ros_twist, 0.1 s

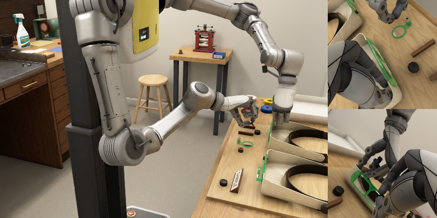R 488 73 954, 51 18 -84, 73 42 54, 0, tips 18 40 123, 20 61 124, 7 48 70, -11 45 62. L 572 167 928, 0 29 -96, 0 96 29, 0, tips 17 -39 134, 18 -62 136, 7 -48 80, -11 -43 71. Base. Camera 571 -1009 1466, -33 85 -40, 93 36 0

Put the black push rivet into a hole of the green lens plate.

right_twist: {linear: {x: 0.034, y: 0.134, z: 0.006}, angular: {x: -0.67, y: -1.18, z: 0.63}}
right_gripper: {position: 0.000}
right_thumb: {thumb_x: 0.000, thumb_y: 0.000, thumb_z: 0.000}
right_index: {index_x: 0.000, index_y: 0.000, index_z: 0.000}
right_middle: {middle_x: 0.000, middle_y: 0.000, middle_z: 0.000}
right_ring: {ring_x: 0.000, ring_y: 0.000, ring_z: 0.000}
left_twist: {linear: {x: 0.000, y: 0.000, z: 0.000}, angular: {x: 0.00, y: 0.00, z: 0.00}}
left_gripper: {position: 0.000}
left_thumb: {thumb_x: 0.000, thumb_y: 0.000, thumb_z: 0.000}
left_index: {index_x: 0.000, index_y: 0.000, index_z: 0.000}
left_middle: {middle_x: 0.000, middle_y: 0.000, middle_z: 0.000}
left_ring: {ring_x: 0.000, ring_y: 0.000, ring_z: 0.000}
cmd_vel: {linear: {x: 0.000, y: 0.000}, angular: {z: 0.00}}
